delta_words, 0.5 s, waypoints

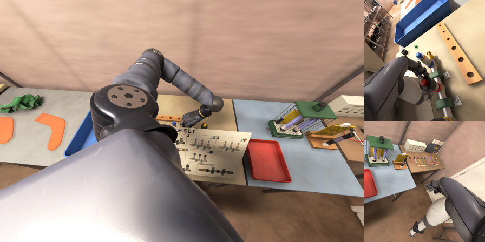R 550 197 -130, 0 100 0, 83 0 55, 96, tips 15 -12 123, 21 106 124, 4 106 125, -13 107 122, -28 104 102. L 43 614 359, 0 100 0, 100 0 6, 29, tips 16 -25 124, 24 -69 125, 6 -68 125, -10 -43 56, -22 -42 51. Base. Head 57 58. Camera 734, 0 85 53, 100 0 0

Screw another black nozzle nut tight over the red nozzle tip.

R right 0t500500500 L right 0 cw 25 close 15t501483495i499508498m500508497r500499500l500500500 B500500500 E498500
